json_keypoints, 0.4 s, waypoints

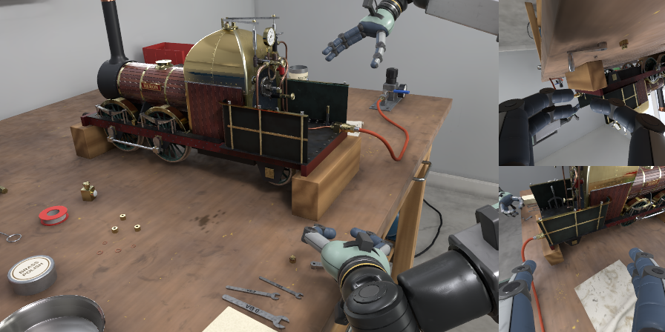R 643 -267 232, 30 75 -59, 93 -36 2, 126, tips 0 -75 146, 12 74 147, -12 74 147. L 476 234 66, 47 -84 -25, 87 40 28, 20, tips 0 19 130, 12 -18 130, -12 -18 131. Camera 297 777 463, 48 -76 -44, -86 -52 -4
{"right": {"points": [607.2, -356.2, 303.3, 575.2, -240.4, 230.5, 711.5, -293.1, 233.4], "thumb": [0.0, -74.9, 145.6], "index": [11.5, 73.6, 146.7], "middle": [-11.5, 73.6, 146.7]}, "left": {"points": [419.3, 335.5, 96.9, 493.3, 242.2, 71.9, 458.5, 226.1, 60.9], "thumb": [0.0, 19.1, 129.8], "index": [11.5, -17.9, 130.4], "middle": [-11.5, -18.0, 130.8]}}

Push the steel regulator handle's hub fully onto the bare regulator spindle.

{"right": {"points": [607.1, -356.3, 303.4, 575.1, -240.5, 230.5, 711.3, -293.2, 233.4]}, "left": {"points": [433.1, 338.7, 120.2, 494.8, 241.7, 80.4, 465.7, 242.6, 53.2], "thumb": [0.0, 19.0, 129.8], "index": [11.5, -18.4, 130.5], "middle": [-11.5, -18.1, 130.7]}}
